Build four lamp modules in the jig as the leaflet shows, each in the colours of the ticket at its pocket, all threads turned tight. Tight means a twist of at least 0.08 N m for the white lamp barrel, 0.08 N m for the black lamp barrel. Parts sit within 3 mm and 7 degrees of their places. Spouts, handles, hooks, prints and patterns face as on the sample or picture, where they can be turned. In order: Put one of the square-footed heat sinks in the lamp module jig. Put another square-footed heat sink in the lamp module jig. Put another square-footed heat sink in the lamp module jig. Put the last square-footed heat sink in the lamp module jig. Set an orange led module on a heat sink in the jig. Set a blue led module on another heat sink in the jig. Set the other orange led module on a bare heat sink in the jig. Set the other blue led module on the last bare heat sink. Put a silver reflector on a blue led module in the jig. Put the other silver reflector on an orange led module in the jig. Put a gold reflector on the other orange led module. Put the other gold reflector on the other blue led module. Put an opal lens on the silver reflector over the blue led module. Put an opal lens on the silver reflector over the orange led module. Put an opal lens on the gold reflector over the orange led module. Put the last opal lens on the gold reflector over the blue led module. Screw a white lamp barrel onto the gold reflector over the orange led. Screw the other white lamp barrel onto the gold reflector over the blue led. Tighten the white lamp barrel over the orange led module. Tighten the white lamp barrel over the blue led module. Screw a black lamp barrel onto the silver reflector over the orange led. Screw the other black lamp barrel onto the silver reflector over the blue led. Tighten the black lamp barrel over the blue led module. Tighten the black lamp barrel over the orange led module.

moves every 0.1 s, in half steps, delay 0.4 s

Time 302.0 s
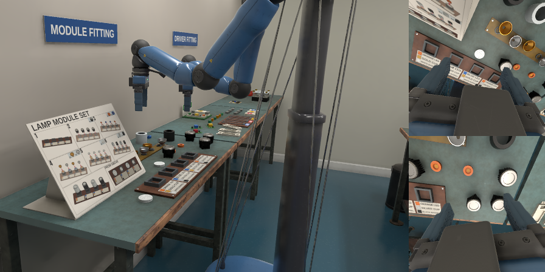C515 R483584686500600500502500600094e543548638 L439569600500600500502500600094e503529555

hold
B499498499
B498492497
B496484494
B493476492
B491470489
B489464487
B488460486
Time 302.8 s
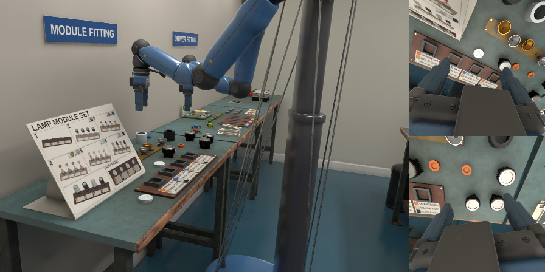C515 R485583689500600500503500600094e544548642 L440569603500600500503500600094e504529559

B487458485
B487458484
B487458484
B488459485
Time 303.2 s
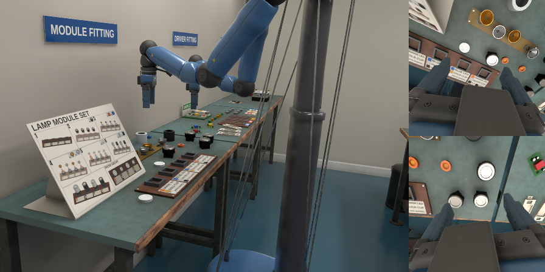C515 R494584709500600500507500600094e552548658 L446569624500600500507500600094e508529577

B489462487
B490467488
B492473490
B494480492
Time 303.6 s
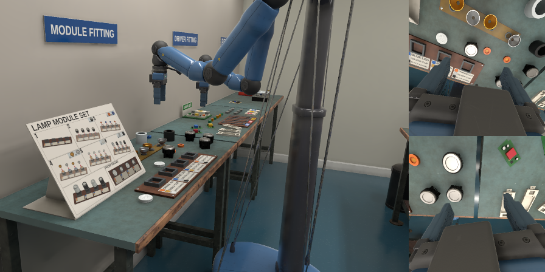C515 R507584731500600500511500599094e562548677 L455569648500600500512500599094e514529599

B497487495
B499494498
hold
R498498496
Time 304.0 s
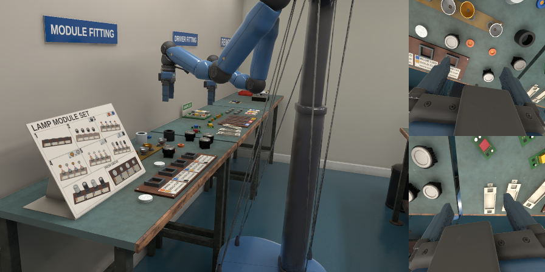C515 R516584746500600499515501599094e569548690 L462569665500600499515501599094e519529613

hold
hold
hold
L511508504500500500480
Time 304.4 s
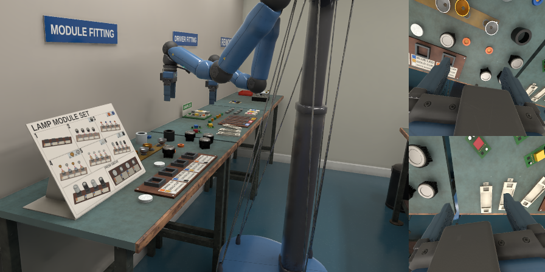C515 R517584746500600500515500599094e569548691 L462569666500600500515500599094e519529614

L520518505500502500500
L534536508500504500500
L550550513500506500500
L562560517500508500500
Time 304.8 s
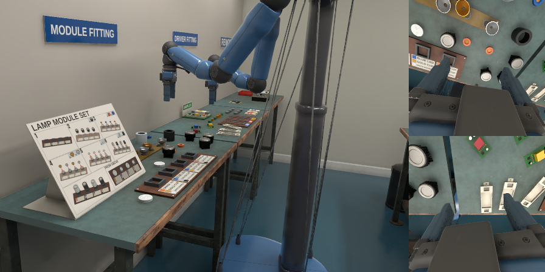C515 R517584747500600500515500599094e569548691 L463570667500600500515500599094e520530614

L567564520500508500500
L571568521500508500500
L571568521500508500500
L567566520502508501500
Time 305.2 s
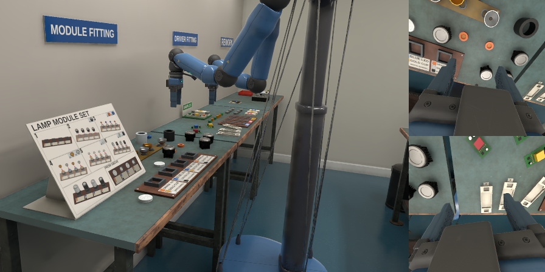C515 R517584747500600500515500599094e569548691 L473580669500600500519500598074e527534613

L567566520502508501500
L568566519501508498500
L566564518501508498500
L558556515500508500500
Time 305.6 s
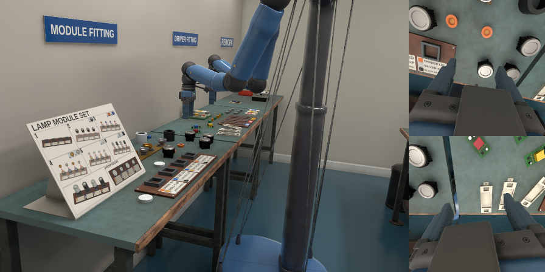C515 R517584747500600500515500599094e570548691 L488595674500600500525501597074e536539610

L546544513500506500500
L531530511
L519518507500502500500
L508506502
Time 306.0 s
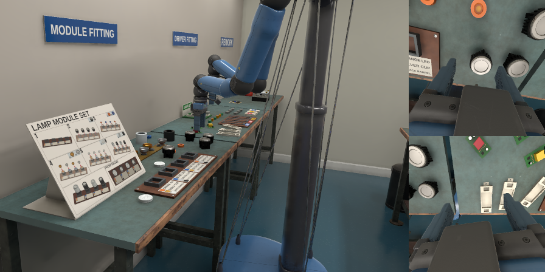C515 R517584747500600500515500599094e569548691 L502609678500600499531501595074e542541609

hold
L500500500
hold
L500502500
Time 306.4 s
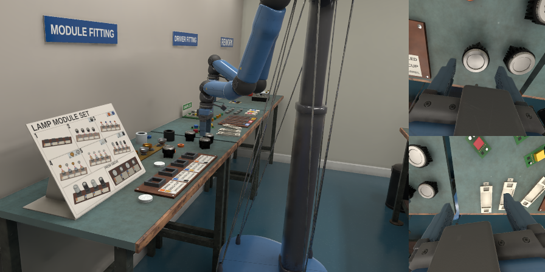C515 R517584747500600500515500599094e569548691 L507614679500600499533501594074e544541610

L498512499503500499500
L499524497
L500530496
L499532497
L498526499
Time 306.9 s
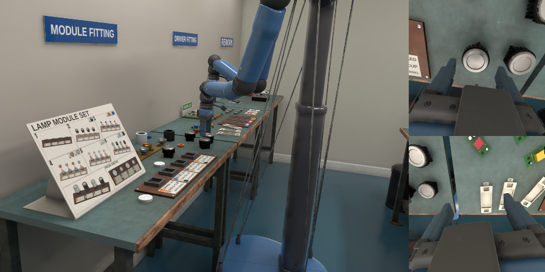C515 R517584747500600500515500599094e569548691 L507615679500600500533500594074e544541610

L500518500
L500512500
L500508500
hold
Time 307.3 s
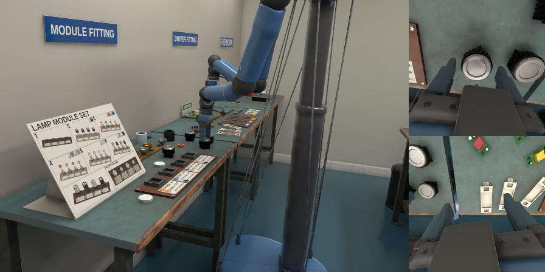C515 R517584747500600500515500599094e569548691 L507622679500600500533500594074e543540611

hold
L500500500500500500473
hold
hold
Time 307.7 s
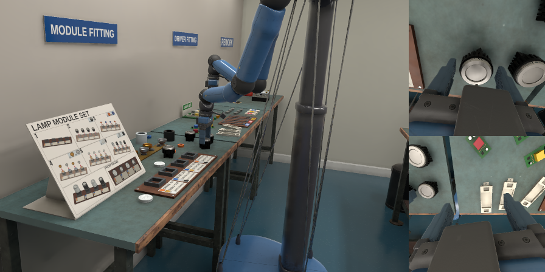C515 R517584747500600500515500599094e569548691 L507623679500600501533499594074e542540612

L501500498
hold
hold
hold
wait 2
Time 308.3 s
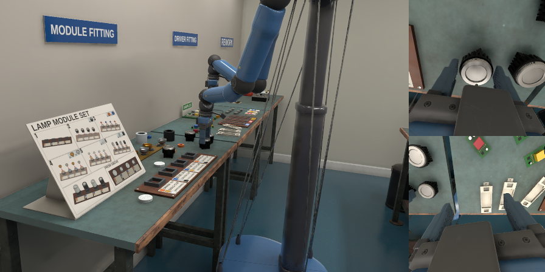C515 R517584747500600500515500599094e569548691 L507624679500600501533499594059e543540611

hold
L501500498
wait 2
R493506492500500500480 L501486498
R485514482 L501468498500496500500
R472528465500498500500 L498446496500492500500
R460540449500496500500 L494436487500488500500
R453548442 L485448459500484500500
R448550438500496500500 L474468429500480500500
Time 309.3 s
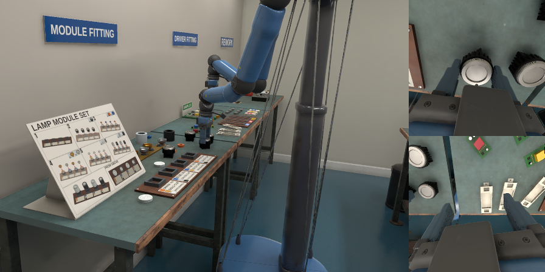C515 R516585746500600500515500599094e570548691 L507622678500600500533500595059e543541610

R446552434 L468488407500478500500
R446552434501496503500 L463498400500476500500
R447552437 L463502397500474500500
R449550440499496502500 L463504397498474499500
